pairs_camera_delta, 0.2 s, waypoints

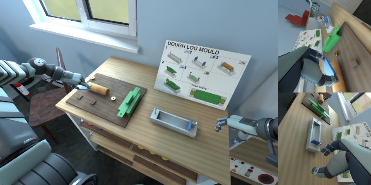R 321 156 458, 0 68 74, -56 -61 56, 44, tips 12 11 104, 20 67 105, 5 67 105, -9 34 56. L -289 -24 642, 20 43 88, -98 4 20, 33, tips 13 -8 104, 13 -70 105, 6 -37 53, -8 -36 47. Base. Head 24 47. Camera 1400, 0 -68 -73

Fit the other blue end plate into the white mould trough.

R: position x=+0 y=+0 z=+0 rotation rx=+0.0 ry=+0.1 rz=+0.1 thumb thumb_x=+0 thumb_y=-1 thumb_z=+0 index index_x=+0 index_y=+0 index_z=+0 middle middle_x=+0 middle_y=+0 middle_z=+0 ring ring_x=+0 ring_y=+0 ring_z=-1 | L: position x=+30 y=+7 z=-7 rotation rx=-7.1 ry=-2.1 rz=-5.6 grip=-15 thumb thumb_x=+0 thumb_y=-12 thumb_z=-1 index index_x=+1 index_y=+12 index_z=-1 middle middle_x=+0 middle_y=+1 middle_z=+2 ring ring_x=+0 ring_y=+0 ring_z=+0 | base forward=+1 left=-1 turn_left=+0.0 | head pan=-0.3 tilt=+0.2
